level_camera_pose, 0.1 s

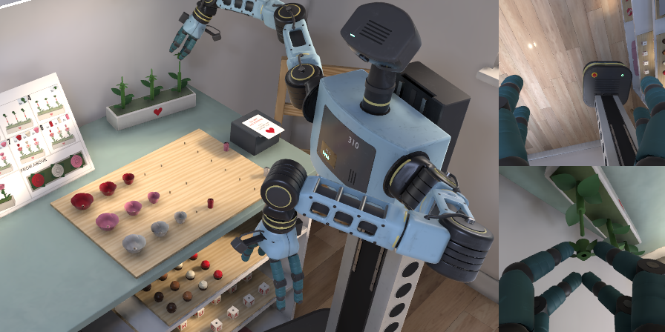R -153 1005 1910, -50 86 -3, -1 -4 -100, 18, tips 19 -15 131, 19 19 131, -19 7 131, -19 -7 131. L 113 902 848, 0 100 0, -49 0 87, 112, tips 19 66 131, 19 -66 131, -19 -66 131, -19 66 131. Base. Camera 2012, 5 61 79, 100 -8 0
R462751727450586497499496400018t500500500i500500500m500500500r500500500 L528726462500600500451500587112t500500500i500500500m500500500r500500500 B500500500

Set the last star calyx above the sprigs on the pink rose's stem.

R462753728449586495499493400003t500502499i500498499m500499499r500501499
